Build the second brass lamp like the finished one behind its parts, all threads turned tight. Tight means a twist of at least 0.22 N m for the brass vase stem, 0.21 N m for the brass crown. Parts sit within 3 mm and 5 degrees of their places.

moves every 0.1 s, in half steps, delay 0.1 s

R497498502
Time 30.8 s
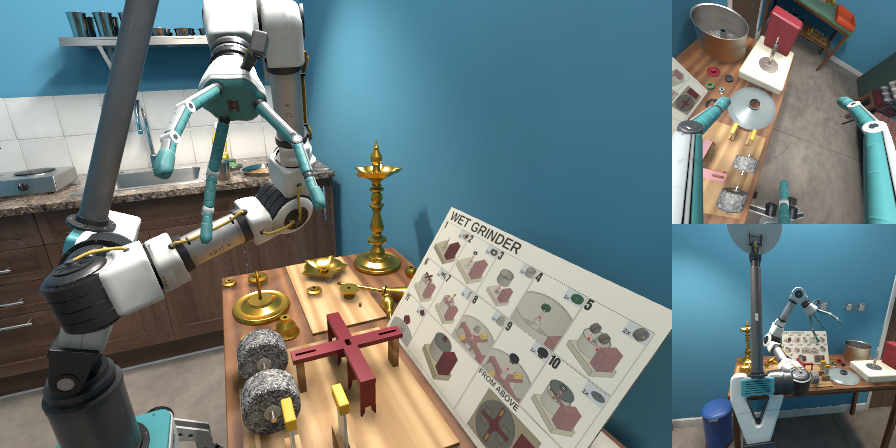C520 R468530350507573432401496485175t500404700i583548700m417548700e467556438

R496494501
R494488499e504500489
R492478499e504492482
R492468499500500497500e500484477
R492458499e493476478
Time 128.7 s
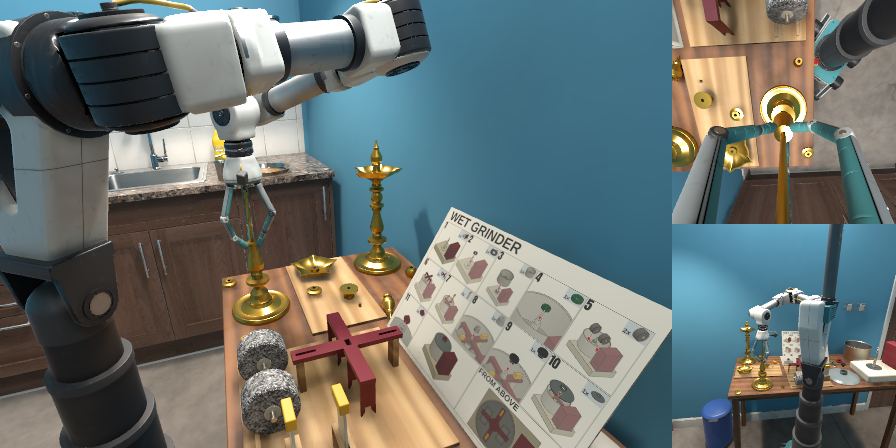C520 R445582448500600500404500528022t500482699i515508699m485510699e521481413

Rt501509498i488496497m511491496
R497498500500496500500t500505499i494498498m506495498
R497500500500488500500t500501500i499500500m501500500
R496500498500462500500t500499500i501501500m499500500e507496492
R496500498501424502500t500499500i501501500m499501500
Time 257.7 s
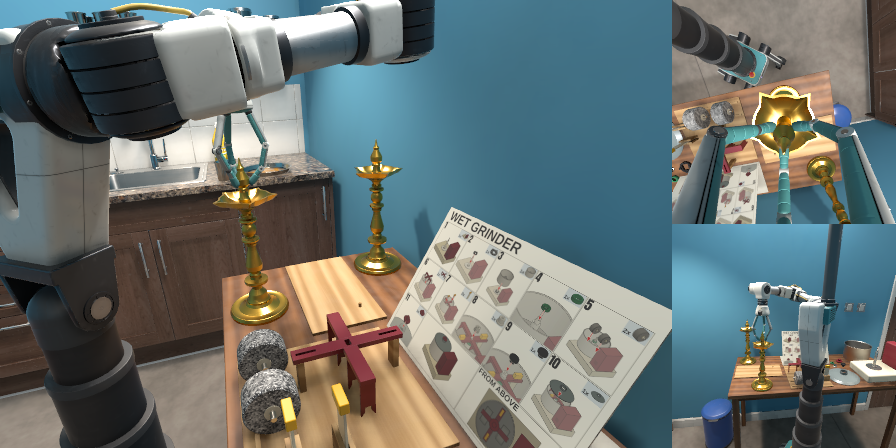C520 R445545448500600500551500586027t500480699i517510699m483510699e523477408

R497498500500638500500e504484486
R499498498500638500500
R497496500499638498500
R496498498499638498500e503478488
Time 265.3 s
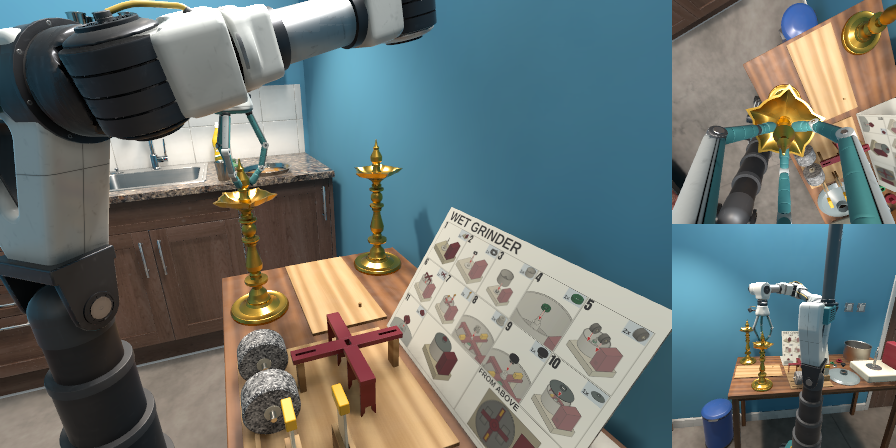C520 R445545448499600499573500431026t500480699i517510699m483510699e523470406

R496498498502636499500
R496498498500638500500e499476486
R496498498500638500500
R496498498500638500500i483492494m514489494
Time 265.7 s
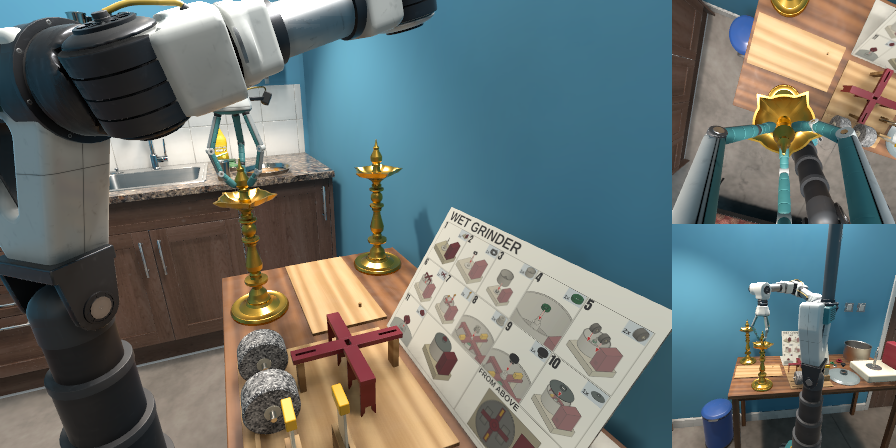C520 R445545448499600500502500400026t500480699i517510699m483510699e522466405

R496498498499636498500
R497498500499636498500e497476490
R497498500499636498500
R497498500500638500500
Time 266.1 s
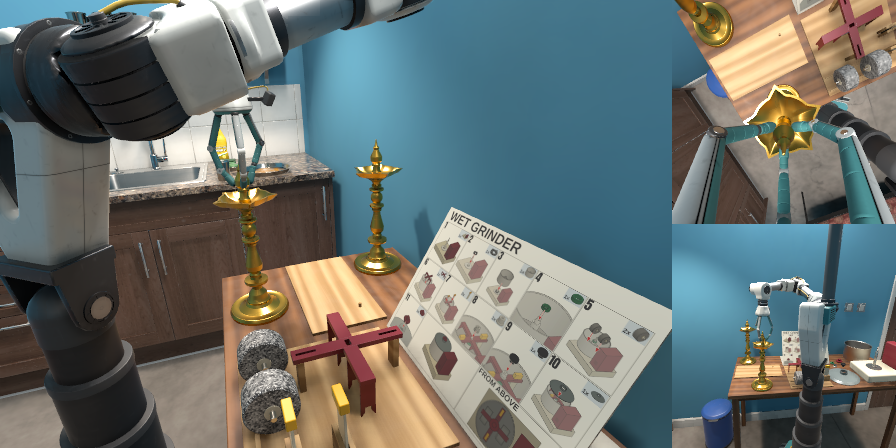C520 R445545448500600500430500428026t500480699i516510699m483510699e521462404

R497498500500638500500
R497498500500638500500e494474487
R497498500499630498500
R497498500499594498500
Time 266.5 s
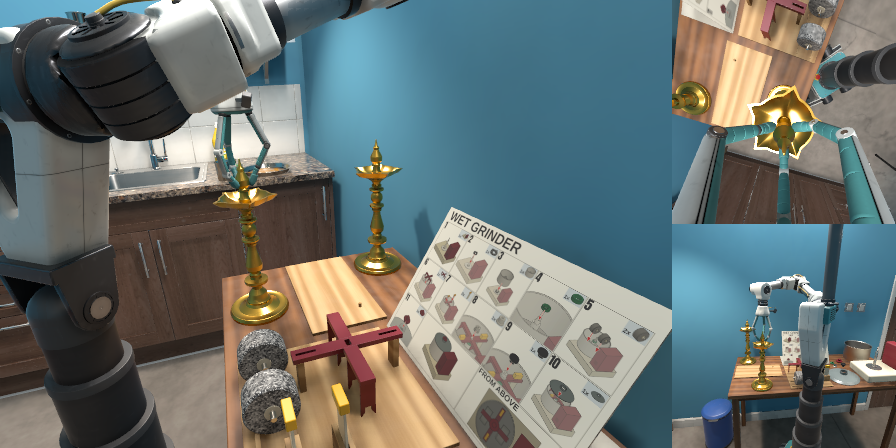C520 R445545448499600500400499500026t500481699i516510699m483510699e519458403

R497498500
Ri484491494
hold
hold
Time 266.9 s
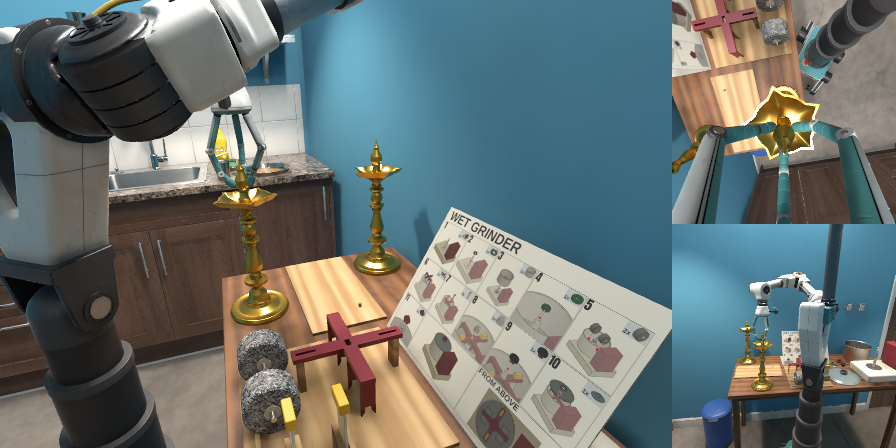C520 R445545448500600499408500540026t500481699i516510699m483510699e518455403

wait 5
R498496501502492499500t500506498i492495497m508495497
R500496500502480499500t500499500i500500501m500500501
R500498500501444502500i501500500m499500500
R499498498501406502500t500498500i501500500m498501500e512524496
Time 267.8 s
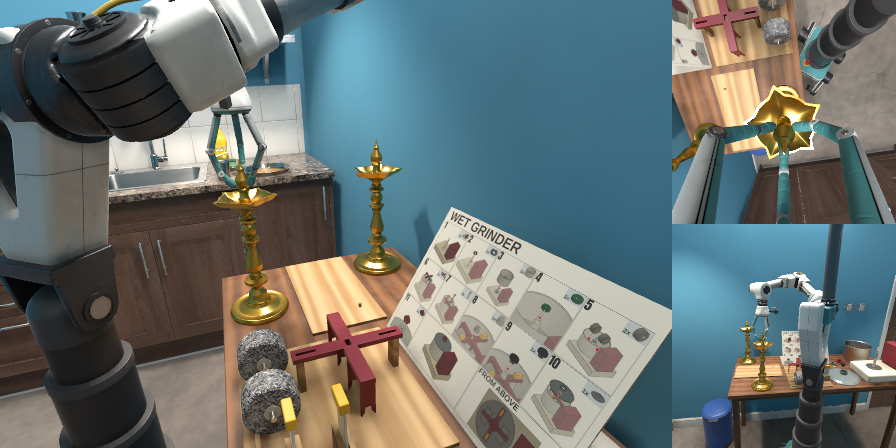C520 R445545448500600500407500536028t500480699i517511700m482510699e518455403

R497498500500378500500t500498500i501500499
R496498498500368500500t500497500i502500499m498502500
R496498498500364500500t500496500i504502499m496503500
R497498500500364500500i504502500m497502500e514532502
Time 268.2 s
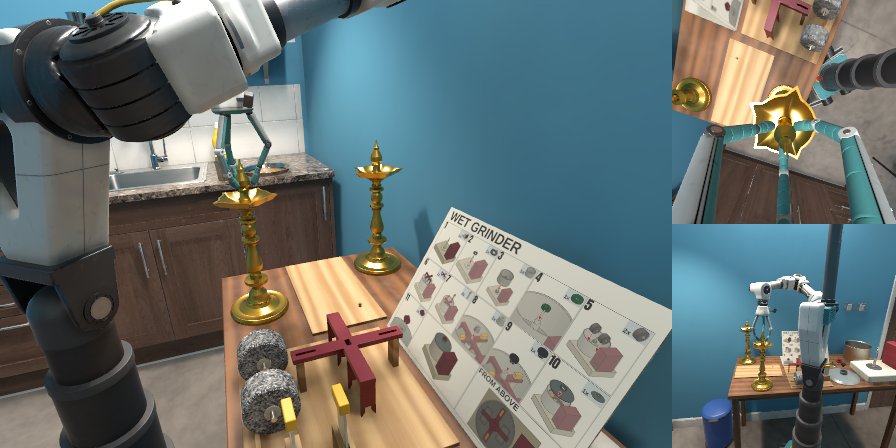C520 R445545448500600500403500476033t500477699i520512699m480511699e520459403

R499498498500364500500t500498500
R497498500500364500500e511526501
R496498498500364500500
R497498500501364502500e509524498
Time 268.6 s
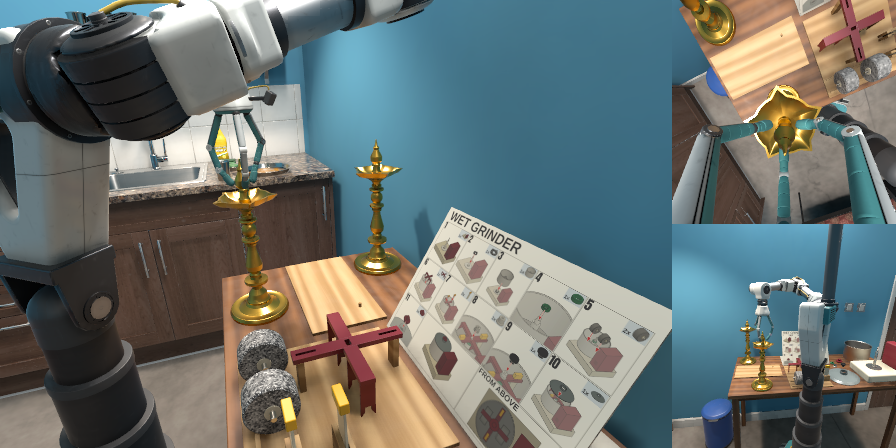C520 R445545448500600499448499415040t500474699i523514699m477513700e521464405

R496498498501364502500
R496498498500364500500
R496498498500364500500
R497498500500364500500e507524502
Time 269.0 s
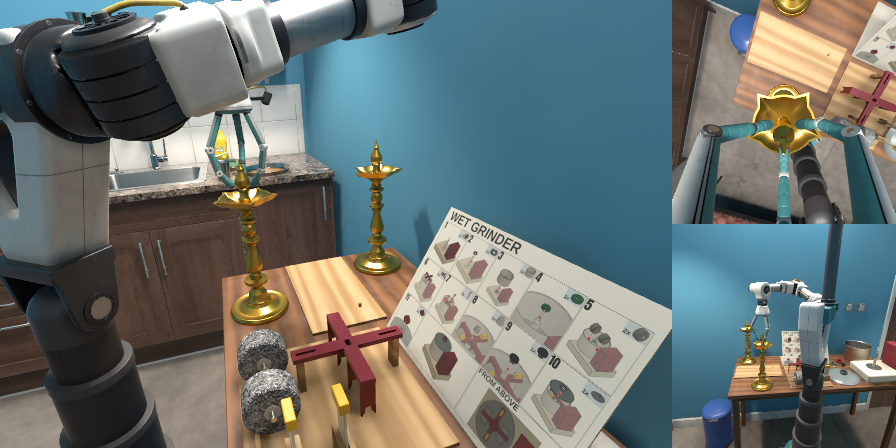C520 R445545448499600499524499403040t500474699i523514699m477513700e522468406

R497498500500364500500
R497498500501364502500
R496500498500364500500e507520499
R496498498500364500500
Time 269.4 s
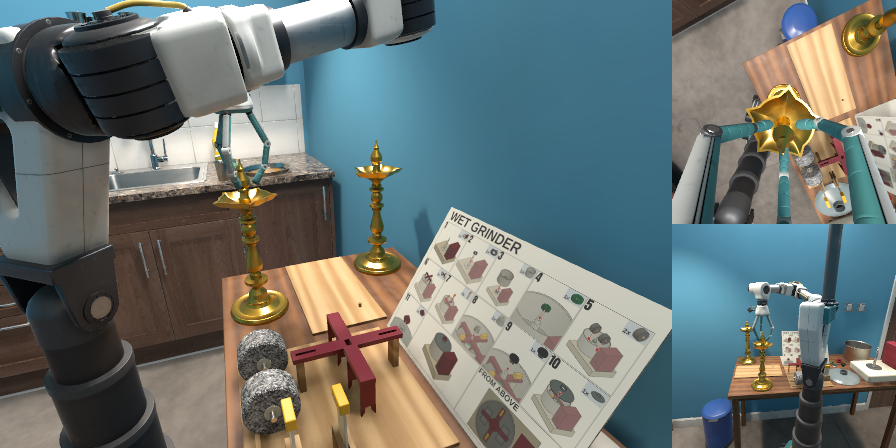C520 R445545448500600499586499449040t500474699i523514699m477513700e522472407

R496498498500364500500
R496498498500364500500
R497498500498364501500e507524499
R499498498500364500500
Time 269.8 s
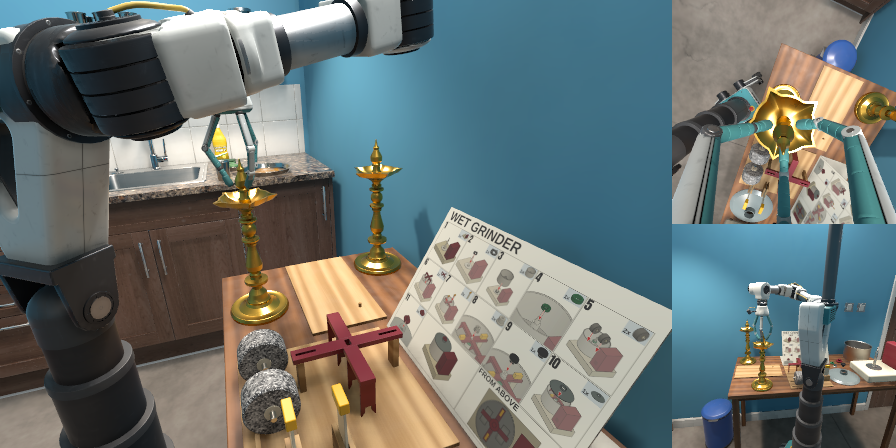C520 R445545448500600499597500525040t500474699i523514699m477513700e523475408

R497498500500364500500e508518497
R496498498501364502500
R496498498498364501500e508520497
R498498497500364500500
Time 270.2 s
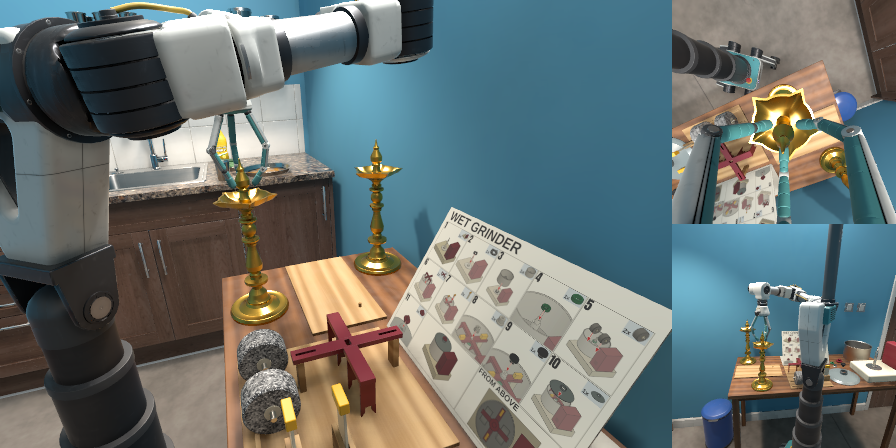C520 R445545448501600500551500586040t500474699i523514699m477513700e523478409

R497498500500364500500e505514496
R496498498500368500500t500502500i498498500m502499500
R497498500500384500500t500504500i496497500m504498500
R496498498500412500500m504498500
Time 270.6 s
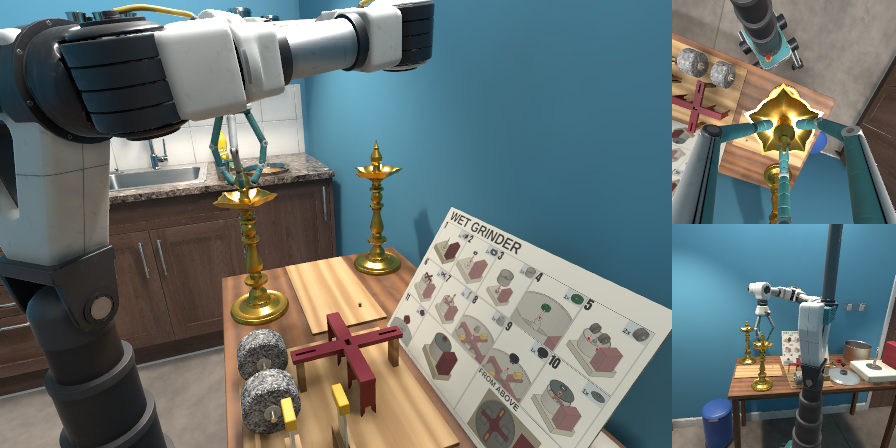C520 R445545448500600500475500597040t500474699i523513699m478513700e523480409

R497500500500470500500t500504500i496498500m504498500
R496498498500528500500t500504500i496498500m504497500
R496498498500582500500t500504501i499500500m504497500e503486490
R497498500500612500500t500501500i497499499m502498499
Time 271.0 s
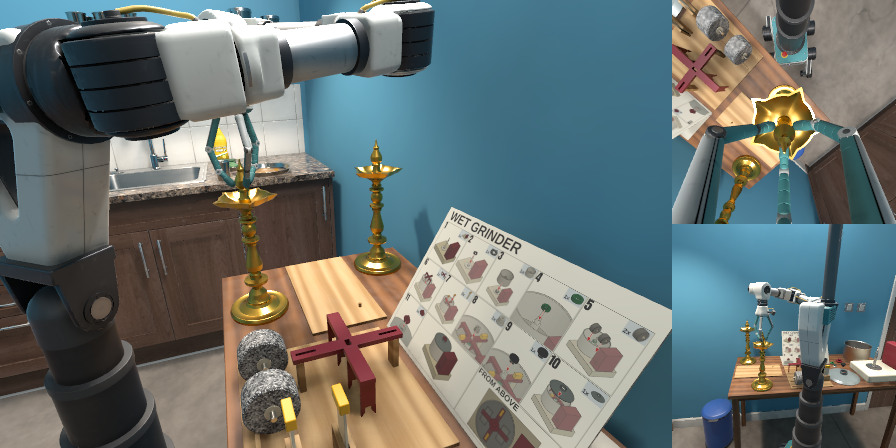C520 R445545448500600500449500586030t500479699i519511700m482510700e523482410

R497498500499630498500t500505498i491496497m508495497
R497498500499634498500t500509497i488493496m511494496
R497498500500636497500t500508497e504486492
R496498498502636499500i489495497m509494497
